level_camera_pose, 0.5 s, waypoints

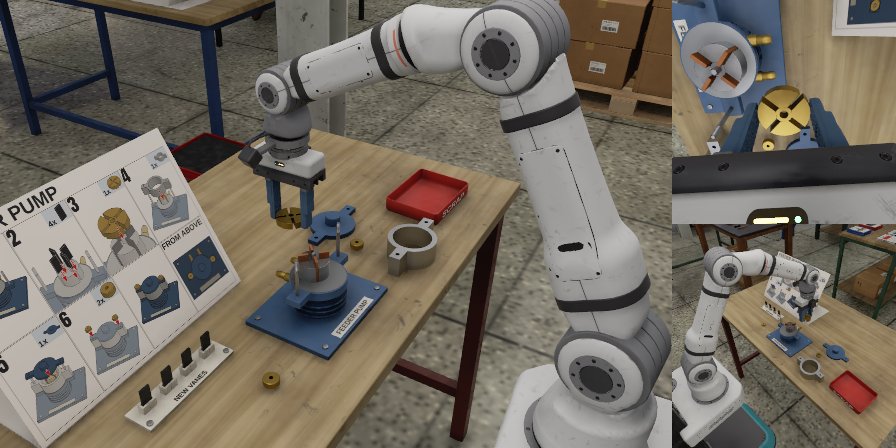R -72 587 928, 1 100 -1, -86 1 51, 51. Camera 725, 0 55 84, 100 0 0
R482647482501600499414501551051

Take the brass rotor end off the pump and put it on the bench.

R471667503501600500414501551042
